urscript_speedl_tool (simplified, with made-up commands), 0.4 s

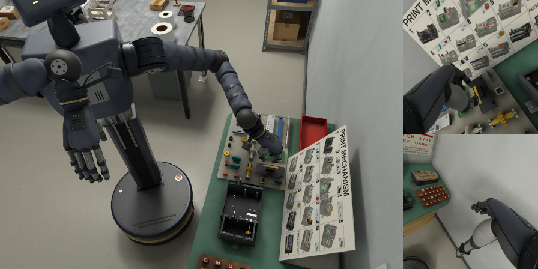R -284 544 374, 0 100 0, 22 0 -98, 96, tips 15 -12 123, 21 106 124, 4 106 125, -13 107 122, -28 104 102. L 195 931 585, -2 100 -5, -96 0 26, 11, tips 16 -27 123, 16 -64 124, 6 -43 73, -10 -40 65, -21 -39 59. Base. Camera 1020, -6 79 62, 100 8 0

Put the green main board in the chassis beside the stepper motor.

right: speedl(in_tool([0.000, 0.000, 0.000, 0.00, 0.00, 0.00]), a=5)
right: rq_move(0)
right: set_thumb([0.000, 0.000, 0.000])
right: set_index([0.000, 0.000, 0.000])
right: set_middle([0.000, 0.000, 0.000])
right: set_ring([0.000, 0.000, 0.000])
right: set_little([0.000, 0.000, 0.000])
left: speedl(in_tool([-0.164, -0.024, 0.049, 0.01, -0.10, -0.02]), a=5)
left: rq_move(198)
left: set_thumb([0.000, 0.000, 0.000])
left: set_index([0.001, -0.006, -0.001])
left: set_middle([0.000, 0.000, 0.000])
left: set_ring([0.000, -0.003, 0.002])
left: set_little([0.000, -0.002, 0.002])
set_base([0.000, 0.000, 0.000])
